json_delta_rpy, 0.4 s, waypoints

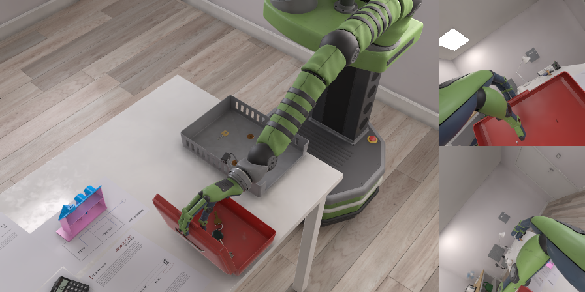R 654 -122 582, 75 66 -7, 66 -75 1, 118, tips 15 -28 141, 23 110 144, 6 110 144. L 1033 247 198, 66 -4 -75, -75 5 -66, 68, tips 15 1 145, 23 -82 144, 6 -83 144. Camera 1570 832 1345, -50 -46 -73, -67 74 -1

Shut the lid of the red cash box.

{"right": {"position": {"x": -0.8, "y": 0.5, "z": 0.1}, "rotation": {"roll": 0.0, "pitch": -0.1, "yaw": 0.0}}, "left": {"position": {"x": -28.3, "y": 1.5, "z": -15.0}, "rotation": {"roll": 0.3, "pitch": 0.3, "yaw": -0.3}, "thumb": {"thumb_x": 0.1, "thumb_y": 0.6, "thumb_z": 0.3}, "index": {"index_x": 0.0, "index_y": -0.2, "index_z": 0.0}, "middle": {"middle_x": 0.0, "middle_y": -0.1, "middle_z": 0.0}}}
